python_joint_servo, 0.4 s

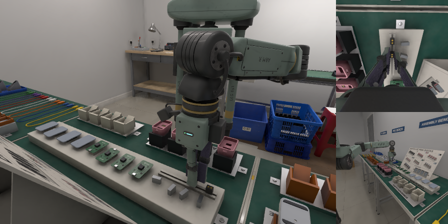R joints -55 102 83 91 78 96 64, 762 74 34, 0 0 -100, 98 -22 0, 9. Torso joints 619. Base. Camera 1068 118 309, -87 -29 -39, -32 95 1
arm.servo_j([-0.952, 1.772, 1.453, 1.592, 1.369, 1.680, 1.125])
arm.gripper.move(0.009)
torso.move(0.619)
base.move(0.000, 0.000, 0.000)

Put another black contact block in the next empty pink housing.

arm.servo_j([-0.983, 1.825, 1.392, 1.617, 1.309, 1.730, 1.110])
arm.gripper.move(0.007)
